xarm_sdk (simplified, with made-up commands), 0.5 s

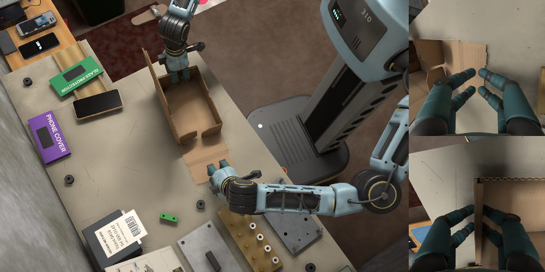R 540 -154 38, 0 8 -100, -2 100 8, 2, tips 18 -9 130, 19 10 131, -19 9 130, -19 -9 130. L 538 193 38, 0 -53 -85, -2 85 -53, 3, tips 19 10 131, 19 -9 131, -19 -10 131, -19 10 131. Base. Camera 745 471 1114, -18 -35 -92, -93 35 5
right.set_servo_cartesian([539.8, -154.2, 37.7, 175.7, 0.2, -178.6])
right.set_gripper_position(17)
right.move_thumb(18.5, -8.9, 129.7)
right.move_index(18.6, 9.6, 130.5)
right.move_middle(-18.6, 9.3, 130.3)
right.move_ring(-18.6, -9.3, 130.1)
left.set_servo_cartesian([538.2, 193.2, 37.8, -147.8, -0.4, -179.1])
left.set_gripper_position(23)
left.move_thumb(18.8, 9.8, 130.7)
left.move_index(18.6, -9.4, 130.7)
left.move_middle(-18.6, -9.6, 131.1)
left.move_ring(-18.6, 9.6, 131.0)
base.move(0.0, 0.0, 0.0)

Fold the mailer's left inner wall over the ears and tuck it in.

right.set_servo_cartesian([539.4, -155.0, 32.0, 175.8, 0.0, -178.7])
right.set_gripper_position(0)
right.move_thumb(18.5, 18.9, 112.0)
right.move_index(18.6, -29.2, 98.7)
right.move_middle(-18.6, -28.8, 99.3)
right.move_ring(-18.6, 29.5, 99.3)
left.set_servo_cartesian([539.4, 183.3, 20.0, -147.8, -0.4, -179.1])
left.set_gripper_position(24)
left.move_thumb(18.7, 9.9, 130.6)
left.move_index(18.6, -9.5, 130.7)
left.move_middle(-18.6, -9.7, 131.0)
left.move_ring(-18.6, 9.2, 131.1)
